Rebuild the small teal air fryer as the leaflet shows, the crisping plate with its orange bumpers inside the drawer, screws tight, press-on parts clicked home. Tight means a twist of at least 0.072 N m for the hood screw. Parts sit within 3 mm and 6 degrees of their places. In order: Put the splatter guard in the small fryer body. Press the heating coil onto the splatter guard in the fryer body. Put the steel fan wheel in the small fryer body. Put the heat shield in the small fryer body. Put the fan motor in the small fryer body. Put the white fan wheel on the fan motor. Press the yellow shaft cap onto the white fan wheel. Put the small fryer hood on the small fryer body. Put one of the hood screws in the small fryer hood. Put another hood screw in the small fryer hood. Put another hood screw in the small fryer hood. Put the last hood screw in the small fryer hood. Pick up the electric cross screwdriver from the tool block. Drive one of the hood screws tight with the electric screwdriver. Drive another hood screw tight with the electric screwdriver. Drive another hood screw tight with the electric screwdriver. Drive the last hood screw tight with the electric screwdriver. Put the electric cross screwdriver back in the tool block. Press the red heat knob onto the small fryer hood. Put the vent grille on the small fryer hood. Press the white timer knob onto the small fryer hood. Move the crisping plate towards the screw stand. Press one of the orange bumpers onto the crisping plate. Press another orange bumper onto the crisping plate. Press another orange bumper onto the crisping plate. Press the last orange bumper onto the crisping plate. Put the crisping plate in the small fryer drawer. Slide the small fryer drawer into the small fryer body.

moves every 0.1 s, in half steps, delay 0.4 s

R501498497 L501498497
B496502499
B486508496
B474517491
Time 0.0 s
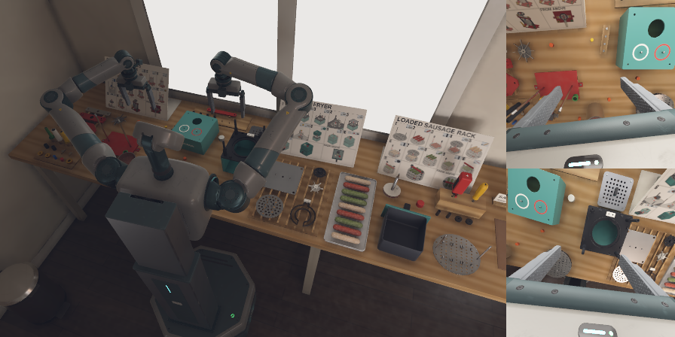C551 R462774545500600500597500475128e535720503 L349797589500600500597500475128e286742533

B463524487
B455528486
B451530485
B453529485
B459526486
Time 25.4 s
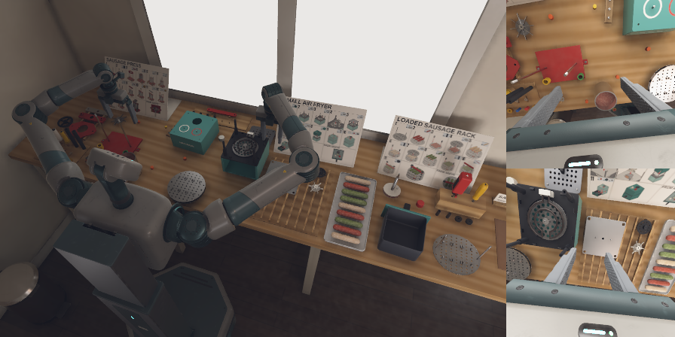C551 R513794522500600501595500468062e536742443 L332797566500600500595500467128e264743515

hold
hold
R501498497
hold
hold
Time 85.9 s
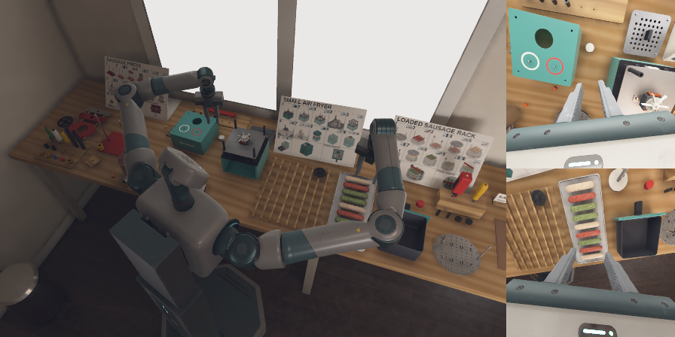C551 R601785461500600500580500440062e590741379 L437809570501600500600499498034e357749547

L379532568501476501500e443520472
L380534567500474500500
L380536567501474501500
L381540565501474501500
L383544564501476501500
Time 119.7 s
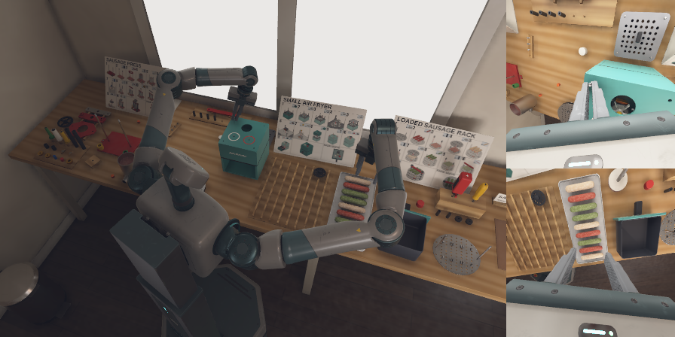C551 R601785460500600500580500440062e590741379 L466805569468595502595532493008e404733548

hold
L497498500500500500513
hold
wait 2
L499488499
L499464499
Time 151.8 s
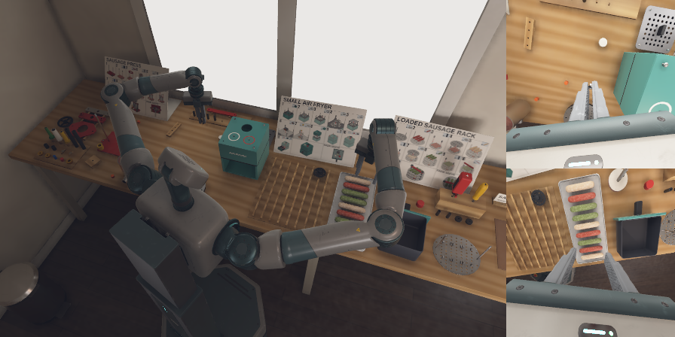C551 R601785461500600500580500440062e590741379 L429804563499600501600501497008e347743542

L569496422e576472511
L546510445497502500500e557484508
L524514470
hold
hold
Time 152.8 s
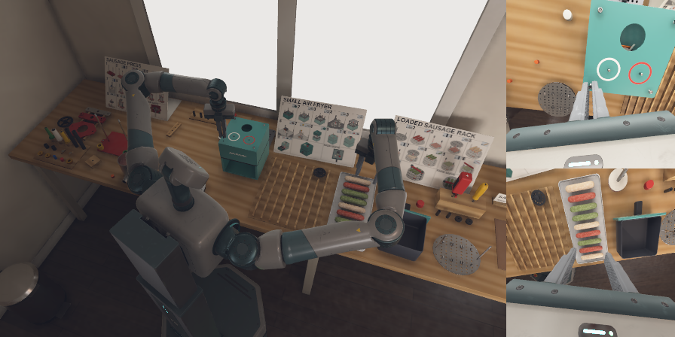C551 R601785461500600500580500440062e590741379 L455799536499600500600500493008e370731546

L496500499
hold
hold
L497498500
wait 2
L497510494
L496522490
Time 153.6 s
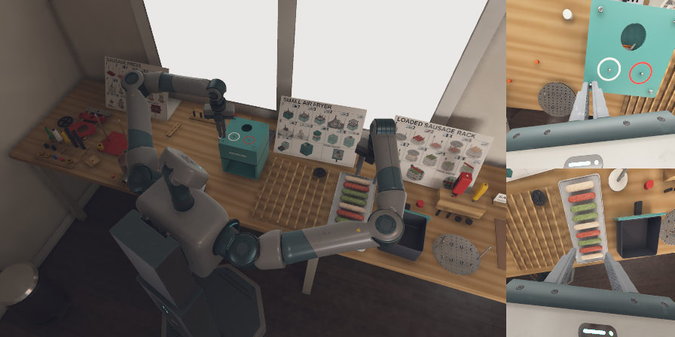C551 R601785460500600500580500440062e590741379 L454799536500600500600500493008e370732546

L496528490
L497524494
L497520497
L499518499
L499512499
hold
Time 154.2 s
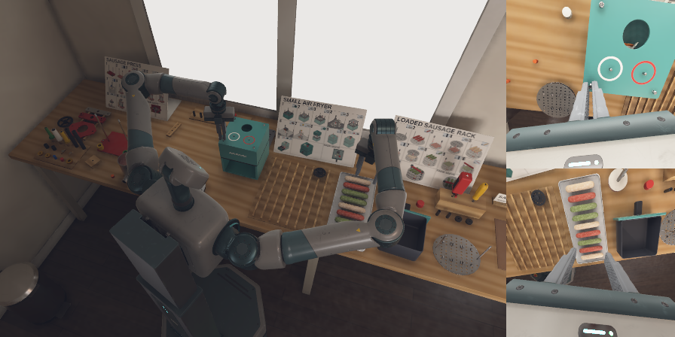C551 R601785460500600500580500440062e590741379 L454803535500600500600500493008e370733547

hold
hold
L499498499501500499513
hold
hold
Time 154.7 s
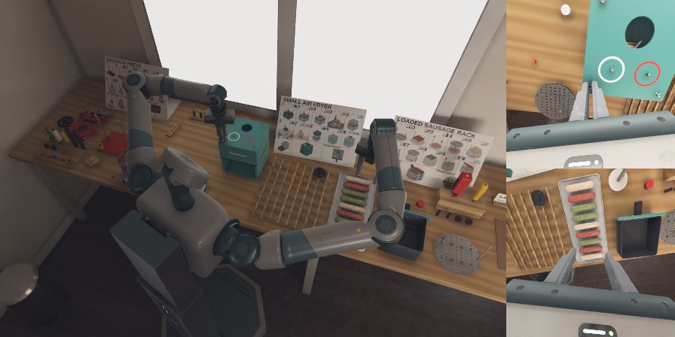C551 R601785460500600500580500440062e590741379 L454806535499600500600501493008e370735547

hold
L499494499
L499478499
L496456499
L484430504
L468416510e472470483
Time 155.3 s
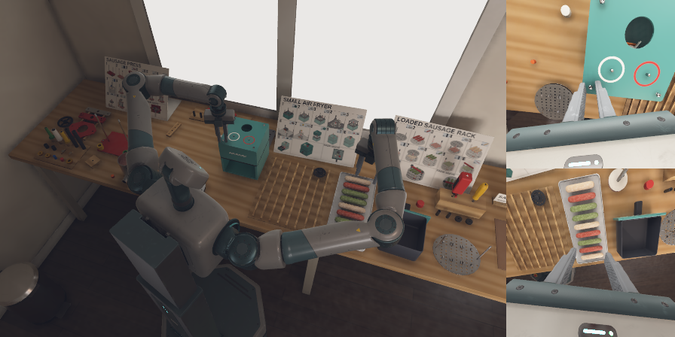C551 R601785461500600500580500440062e590741379 L454806535500600500600500493021e370735547

L446416520e450476479
L431428524
L434446524
L448462519
L470478510
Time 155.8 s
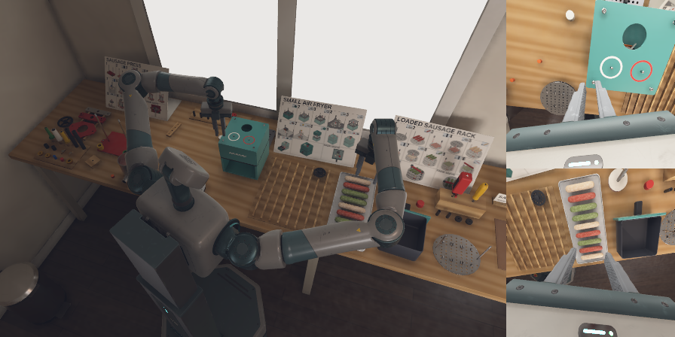C551 R601785461500600500580500440062e590741379 L451794536500600500600500493021e367731546

L486488503
hold
hold
hold
hold
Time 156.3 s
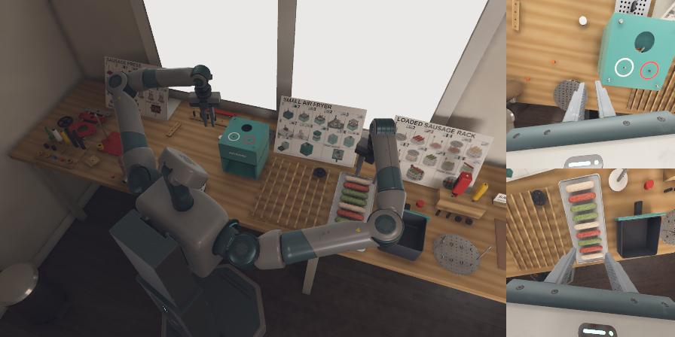C551 R601785461500600500580500440062e590741379 L441785540500600500600500493021e356730542

B500498503
B498490512
B497479525
B496469537
B495459548
B494451558
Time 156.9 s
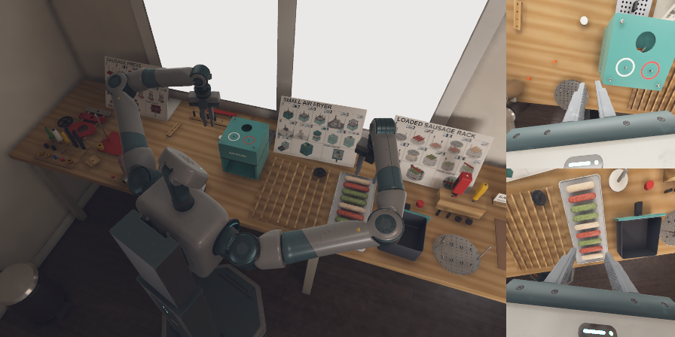C551 R601785461500600500580500440062e590741380 L440785540500600500600500494021e356730542

B494445567
B494440572
B494437575
B494437576
B494439575
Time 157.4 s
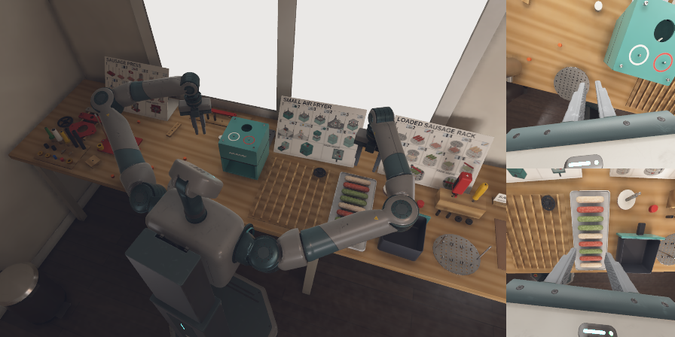C551 R603785476500600500589500455062e604741392 L431785526500600500599500511021e348730517

B495442571
B495447564
B495454555
B495463545
B496473534
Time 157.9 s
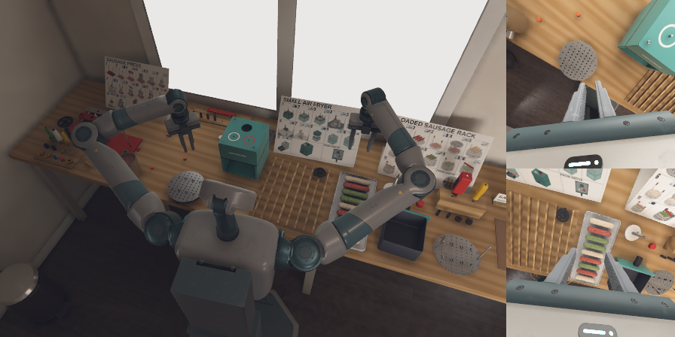C551 R600785501500600500598500481062e624741420 L421785501500600500592500538021e344730470

B498483521
hold
hold
hold
hold
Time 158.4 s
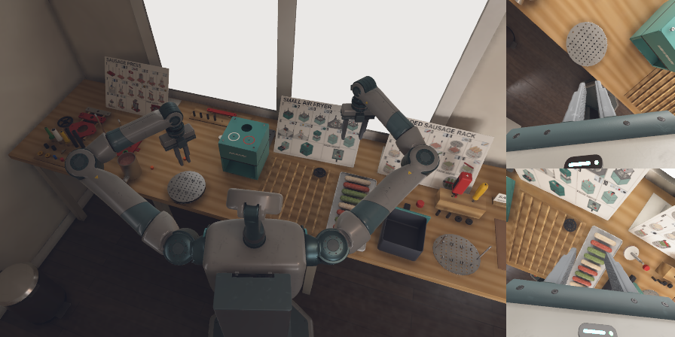C551 R595785516500600500600500499062e633741443 L419785484500600500584500554021e349730437

hold
hold
hold
hold
hold
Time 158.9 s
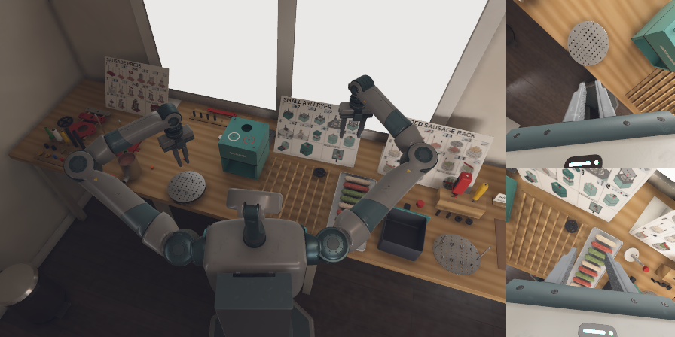C551 R594785516500600500600500499062e634741444 L418785484500600500584500554021e350730435

R525500488502512500500
R556504480506526499506
R600510465510544499500
R631514456512558498500
R652516449514568496500
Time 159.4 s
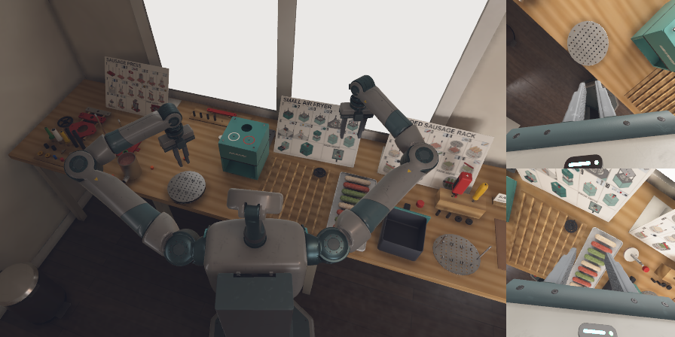C551 R595785516500600500600500499062e634741444 L418785484500600500584500554021e350730435

R662518446514574496500
R663518443513574492500e554526401
R665518443513574490500e545528410
R665516443512574488500e537526420
R667516441510576488500e530528429
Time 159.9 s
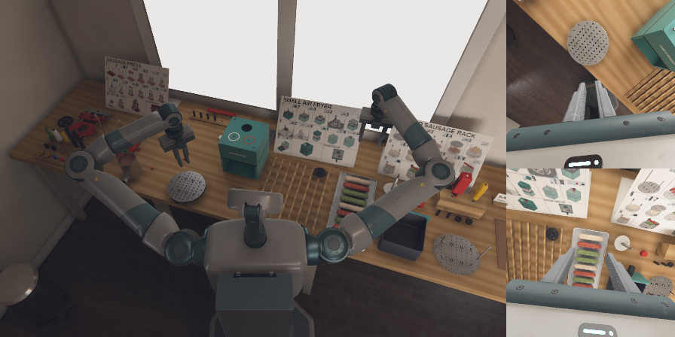C551 R618788509503600507593500464068e645745431 L419785484500600500584500554021e350730435

R667516441508576487500
R667516439508576487500
R667516439506574485500
R668516436506574483500
R666516437504574483500
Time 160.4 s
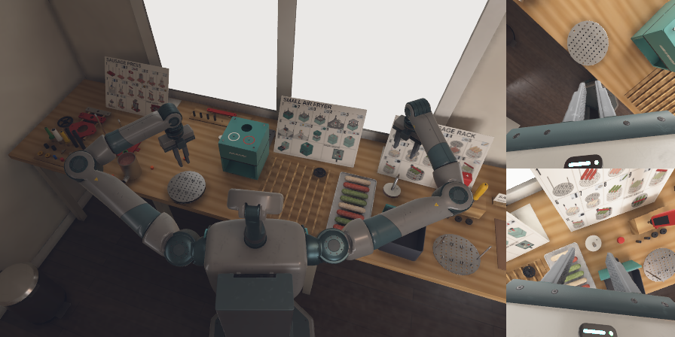C551 R649791499513599511565500424068e654752411 L419785484500600500584500554021e350730435

R664516435501574482500
R658516436499572482500
R647514440497568482500e492492526
R616512452498554486500
R582508466498538488500
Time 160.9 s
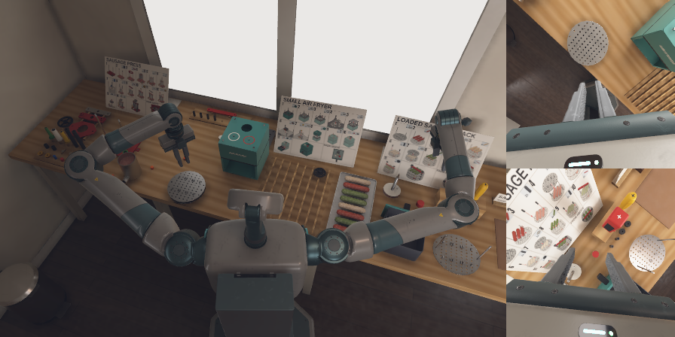C551 R688796485528596503511500401068e658756402 L419785484500600500584500554021e350730435

R545502479499522492500
R521500491
hold
hold
R498496498
